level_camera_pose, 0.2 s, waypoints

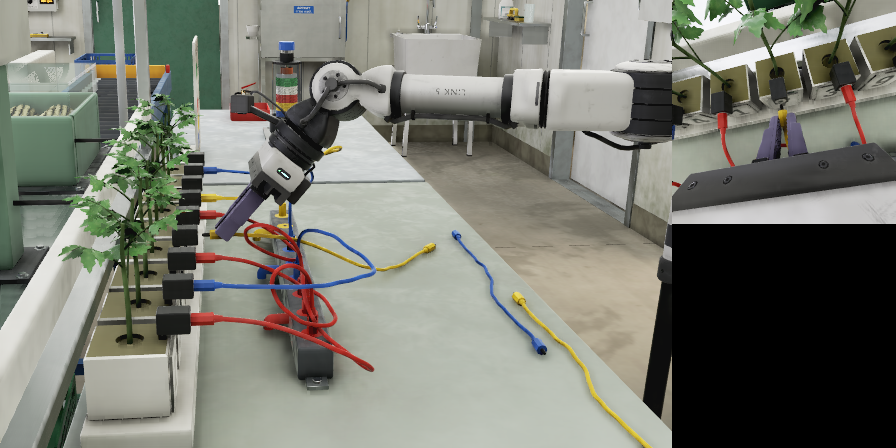R -133 309 1007, -63 77 -8, -13 0 99, 10. Base. Camera 432, 0 29 96, 100 -2 0
R467577502437577492487500599010 B500500500

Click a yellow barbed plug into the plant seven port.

R462577501437577491486500599000
